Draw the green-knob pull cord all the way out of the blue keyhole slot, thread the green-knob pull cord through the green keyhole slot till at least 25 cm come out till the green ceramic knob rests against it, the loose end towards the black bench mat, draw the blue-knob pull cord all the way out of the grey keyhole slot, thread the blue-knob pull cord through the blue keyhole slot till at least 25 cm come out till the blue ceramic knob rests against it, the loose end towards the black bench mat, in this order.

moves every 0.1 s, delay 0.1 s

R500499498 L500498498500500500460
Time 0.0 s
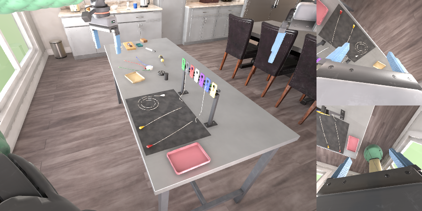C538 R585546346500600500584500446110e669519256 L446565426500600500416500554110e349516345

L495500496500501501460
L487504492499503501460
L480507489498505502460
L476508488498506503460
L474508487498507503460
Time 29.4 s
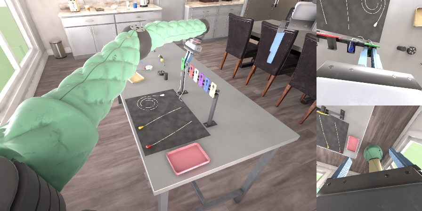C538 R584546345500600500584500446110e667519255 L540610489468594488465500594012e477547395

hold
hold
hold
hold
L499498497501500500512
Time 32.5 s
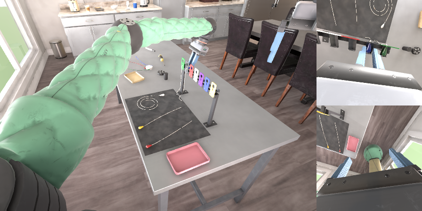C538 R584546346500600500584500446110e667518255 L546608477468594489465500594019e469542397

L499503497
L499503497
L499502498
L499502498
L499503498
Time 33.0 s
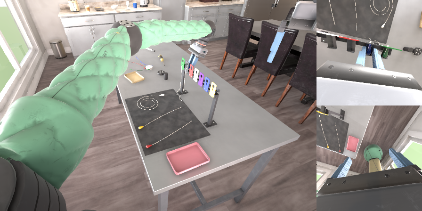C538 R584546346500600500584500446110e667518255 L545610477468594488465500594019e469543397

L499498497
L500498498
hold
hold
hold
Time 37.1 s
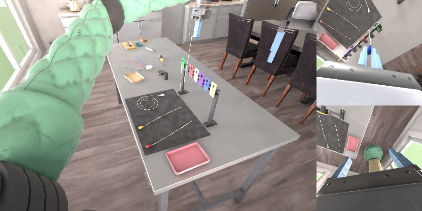C538 R584546346500600500584500446110e667519255 L548564476492600496558508581012e456524395

L498476495498517495500
L499475495498517494500
L499475495497517495500e515496498
L499473495497518495500
L500471495498518495500
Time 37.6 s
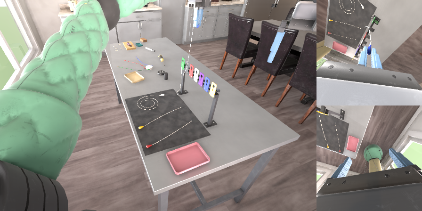C538 R584546346500600500584500446110e667519255 L547551474500600493582504557012e453521394

L502472496497516496500
L504471497497516497500
L507473497497515498500
L509473496497513498500
L511476492497511499500
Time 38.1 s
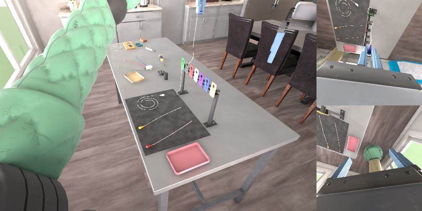C538 R584546346500600500584500446110e668519255 L549538474504599487595500532012e459517393

L512480488498510500500e540492491
L512486481499507500500
L512492475
L512499469
L514501465
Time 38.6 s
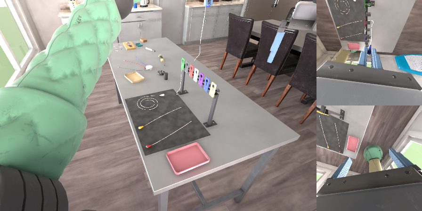C538 R584546345500600500584500446110e667519255 L555529466503599484598500518012e464512391

L516501460e501504501
L518501456e502503501
L517500455e502504501
L515500458e504504501
L513500462e505503500
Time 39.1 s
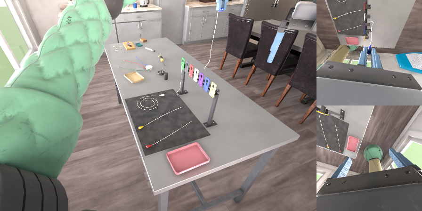C538 R584546346500600500584500446110e667519255 L564531443503599484598500518012e457513392

L510500467e507505501
L508500473e508506501
L506500479e509505501
L504499485e509504500
L502499489
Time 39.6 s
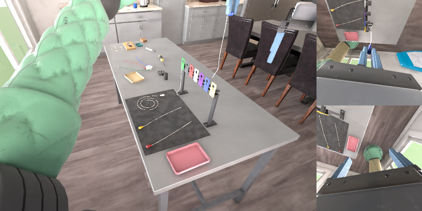C538 R584546346500600500584500446110e667519256 L569532430503599483598500518012e454513392

L501499494
hold
hold
hold
hold
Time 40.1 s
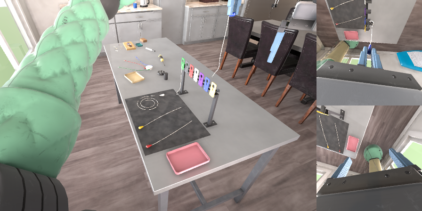C538 R584546346500600500584500446110e667519255 L569532427503599483598500518012e454513392

hold
hold
hold
hold
hold
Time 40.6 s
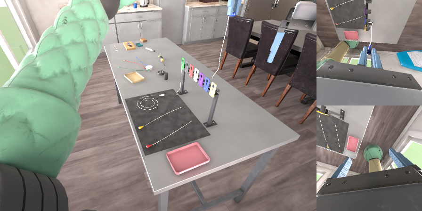C538 R584546346500600500584500446110e667519255 L569532427503599483598500518012e454513392

hold
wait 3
L499499497
hold
L498500497
L497501497
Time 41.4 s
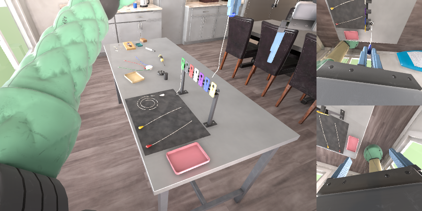C538 R584546346500600500584500446110e667519255 L569532427503599483598500518012e453513392

L496501497
L495501497
L494502497
L494502496
L494502495
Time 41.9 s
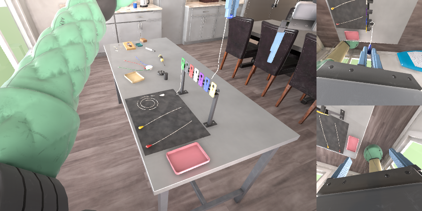C538 R584546346500600500584500446110e667519256 L567533426503599483598500518012e450515393

L494501496
L494500496
L494500496
L494500496
L494500496
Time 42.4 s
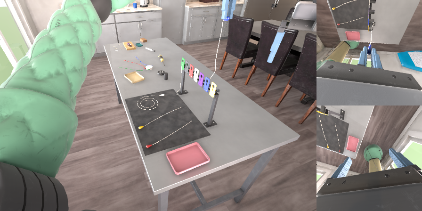C538 R584546346500600500584500446110e667519256 L564535425503599483598500518012e447516393

L495501496
L495502495
L495502495
L495502496
L496503496e503503501
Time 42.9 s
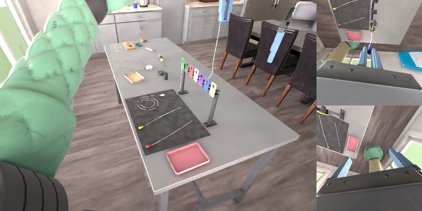C538 R584546346500600500584500446110e667519256 L561536424503599483598500518012e443517393

L496504496
L497505496
L497507497
L498507498
L498507498
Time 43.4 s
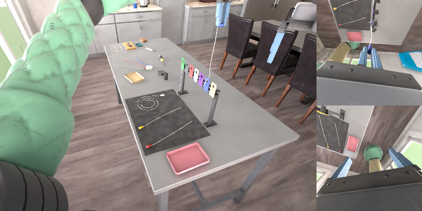C538 R584546346500600500584500446110e667519256 L559540423503599483598500518012e440519394

L498507499
L499506499
L500507498
L500508498
L500508498
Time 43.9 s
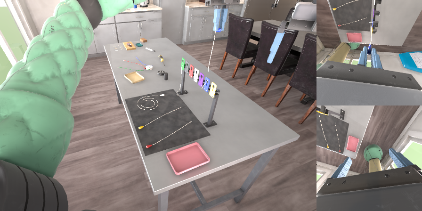C538 R584546346500600500584500446110e667519256 L558545423503599483598500518012e439521394

L500507498e506504501
L500507498
L500506498
L500507498
L500508499
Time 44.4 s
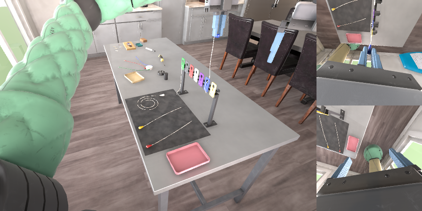C538 R584546346500600500584500446110e667519255 L558550423503599483598500518012e437523395

L500509499
L501509498
L501510498
L500510498
L500509498
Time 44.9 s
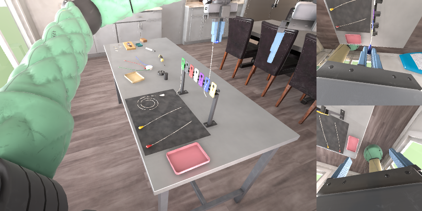C538 R584546346500600500584500446110e667519256 L558556423503598483598500518012e437526395

L500507498
L500503498
hold
L501499498
hold
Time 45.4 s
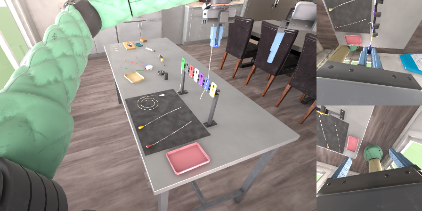C538 R584546346500600500584500446110e667519255 L557560423503599483598500518012e436528396

hold
L500498498
hold
L500500498e509501501
L501506498501498500500e508502501
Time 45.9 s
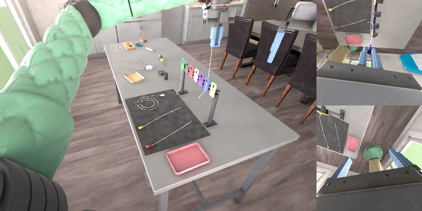C538 R584546346500600500584500446110e667519256 L558560423503599483598500518012e436528396

L502511499502496500500
L503514499503495500500
L503516499503495501500
L502517499503494501500
L502516499503494500500
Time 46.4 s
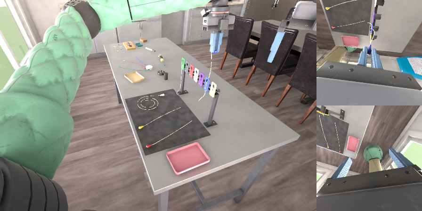C538 R584546346500600500584500446110e667519256 L558567424503599487597500525012e435529396

L503517499503494501500e509506502
L504518499503494501500e510505502
L506521500504492501500
L507524501504491502500
L508525501504490502500
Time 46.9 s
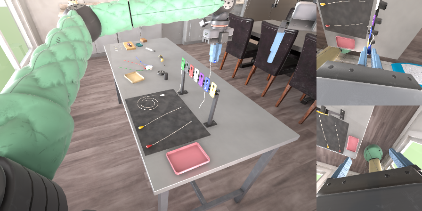C538 R584546346500600500584500446110e668519256 L560578424503600493593500537012e436532396

L508524501504491502500
L507524501504491502500e517506502
L507524500505490502500e518506502
L507522500505490502500
L506520500504489503500
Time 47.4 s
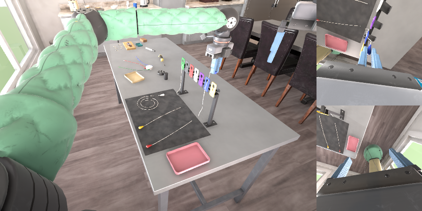C538 R584546346500600500584500446110e667519255 L564592426499600501585500553012e440535397

L504515501503486504500
L501509502502484504500
L500503502502483504500
L500500501502482504500e520498500
L499500500501482504500
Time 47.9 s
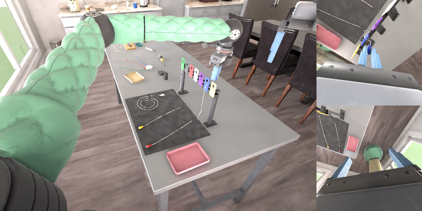C538 R584546346500600500584500446110e667519255 L566600427493600504570502572012e446537398

L499501500501482504500
L499501501501482505500
L500501501501483505500
L500501501502483504500
L499501500502482504500e520502500
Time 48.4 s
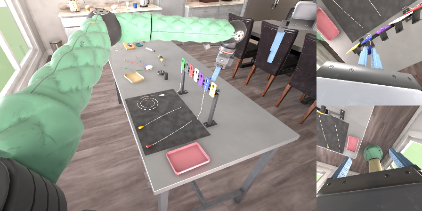C538 R584546346500600500584500446110e667519256 L566601428482598502538505592012e452535398

L499500500501482504500
L499500500501482505500
L499501500501483505500
L500501500502483504500
L500501500502482504500e520504499
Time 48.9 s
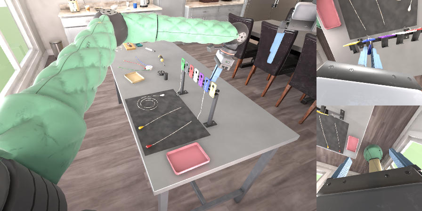C538 R584546346500600500584500446110e667519256 L565603429474596497504504600012e457535397

L500501500501482504500
L499500501501482504500
L498502500501484504500
L495504498501489503500
L493506496501494501500
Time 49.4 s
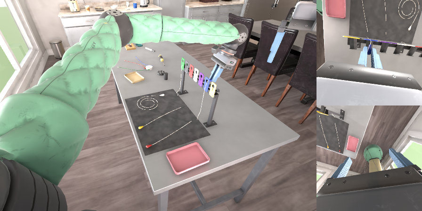C538 R584546346500600500584500446110e667519255 L565604430469595490473501596012e461536397

L494507497e505505500
L496507497500500500500e509506500
L498506498
L499507499
L499503499
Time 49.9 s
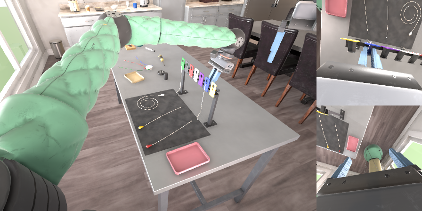C538 R584546346500600500584500446110e667519256 L563609429468594488466500594012e460537397

hold
hold
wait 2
L499498498500500500512
hold
hold
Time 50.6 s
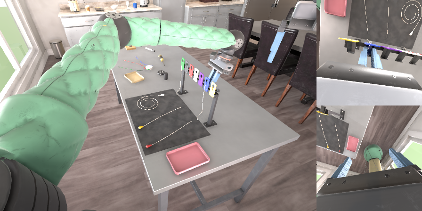C538 R584546346500600500584500446110e667519255 L563610429469594489466500594012e459537397

L499499499
hold
hold
L501497499
L502491499
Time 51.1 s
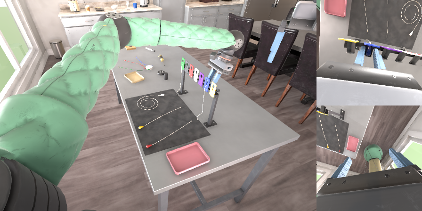C538 R584546346500600500584500446110e667519255 L563610429468594488466500594024e459538397

L503484500
L505477500
L505472500501500499500
L502467499502500496500e504489498
L498464498502500493500e494486498
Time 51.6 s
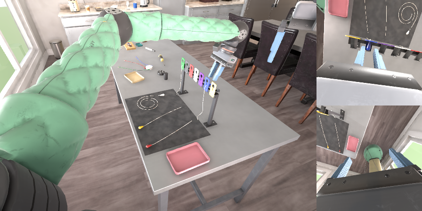C538 R584546346500600500584500446110e667519255 L565600430470595489466500594024e460534397

L494458497503500491500
L492456496504500490500
L492458496504500490500
L494465497503499491500
L496473498502499493500e493495499
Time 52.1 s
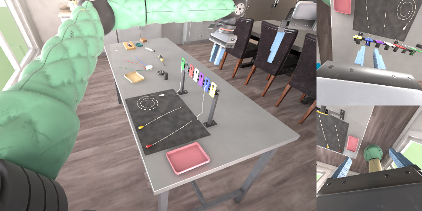C538 R584546346500600500584500446110e667519256 L562578429487599495466500594024e448526396

L498484498501500496500e500496499
L500492498e506500500
hold
hold
hold
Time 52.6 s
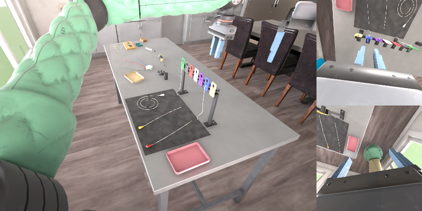C538 R584546346500600500584500446110e667519256 L561573429492600497465500594024e443523395

hold
hold
L500498498
hold
hold
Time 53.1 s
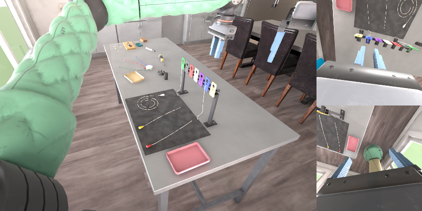C538 R584546346500600500584500446110e667519256 L561573429492600497465500594024e443522395

hold
L500498498
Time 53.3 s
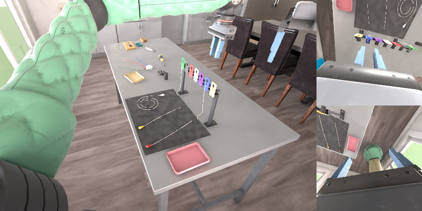C538 R584546346500600500584500446110e667519256 L561573429492600497465500594024e443522395

done
